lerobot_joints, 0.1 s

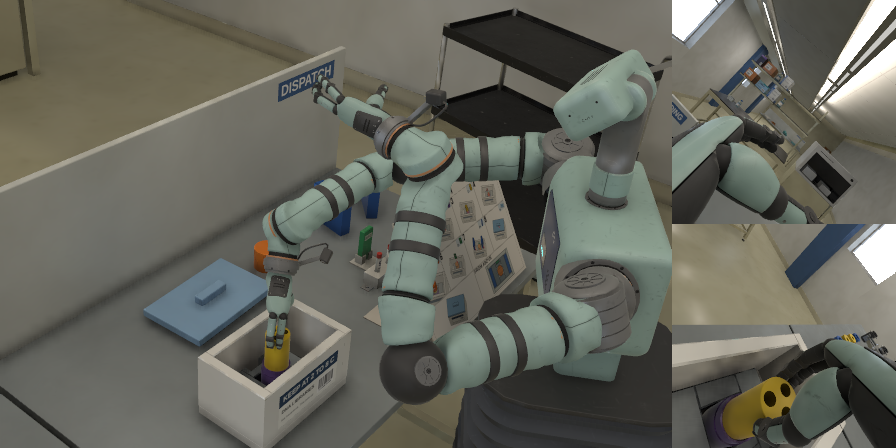R joints 86 18 -83 52 136 -60 -35, 532 84 1009, 0 0 -100, 1 100 0, 39, tips 13 13 104, 18 63 105, 4 64 105. L joints 72 51 -14 123 68 -70 150, 443 64 1507, 23 -97 8, -97 -24 -9, 81, tips 13 10 103, 18 -89 104, 3 -89 105. Torso joints 343. Base. Camera 335 1277 2036, 8 -84 -54, -99 -14 7
{"right_j1.pos": 85.9, "right_j2.pos": 17.6, "right_j3.pos": -82.6, "right_j4.pos": 52.4, "right_j5.pos": 135.8, "right_j6.pos": -59.9, "right_j7.pos": -34.8, "right_grip.pos": 48, "right_thumb_x.pos": 12.6, "right_thumb_y.pos": 12.7, "right_thumb_z.pos": 104.3, "right_index_x.pos": 17.7, "right_index_y.pos": 63.2, "right_index_z.pos": 105.4, "right_middle_x.pos": 3.7, "right_middle_y.pos": 64.4, "right_middle_z.pos": 105.0, "left_j1.pos": 72.0, "left_j2.pos": 50.8, "left_j3.pos": -14.2, "left_j4.pos": 122.8, "left_j5.pos": 68.1, "left_j6.pos": -70.3, "left_j7.pos": 149.6, "left_grip.pos": 100, "left_thumb_x.pos": 12.7, "left_thumb_y.pos": 10.3, "left_thumb_z.pos": 103.3, "left_index_x.pos": 17.8, "left_index_y.pos": -89.0, "left_index_z.pos": 104.3, "left_middle_x.pos": 3.4, "left_middle_y.pos": -89.5, "left_middle_z.pos": 105.3, "t1.pos": 343.0, "forward.pos": 0.0, "left.pos": 0.0, "turn_left.pos": 0.0}

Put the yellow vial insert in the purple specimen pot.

{"right_j1.pos": 84.0, "right_j2.pos": 16.2, "right_j3.pos": -82.3, "right_j4.pos": 50.6, "right_j5.pos": 134.6, "right_j6.pos": -59.0, "right_j7.pos": -36.6, "right_grip.pos": 29, "right_thumb_x.pos": 13.7, "right_thumb_y.pos": 28.6, "right_thumb_z.pos": 101.4, "right_index_x.pos": 17.1, "right_index_y.pos": 52.0, "right_index_z.pos": 103.4, "right_middle_x.pos": 3.9, "right_middle_y.pos": 59.4, "right_middle_z.pos": 104.0, "left_j1.pos": 72.0, "left_j2.pos": 50.8, "left_j3.pos": -14.2, "left_j4.pos": 122.8, "left_j5.pos": 68.1, "left_j6.pos": -70.3, "left_j7.pos": 149.5, "left_grip.pos": 100, "left_thumb_x.pos": 12.7, "left_thumb_y.pos": 10.2, "left_thumb_z.pos": 103.3, "left_index_x.pos": 17.8, "left_index_y.pos": -89.0, "left_index_z.pos": 104.3, "left_middle_x.pos": 3.4, "left_middle_y.pos": -89.4, "left_middle_z.pos": 105.3, "t1.pos": 343.0, "forward.pos": 0.1, "left.pos": 0.1, "turn_left.pos": 0.0}
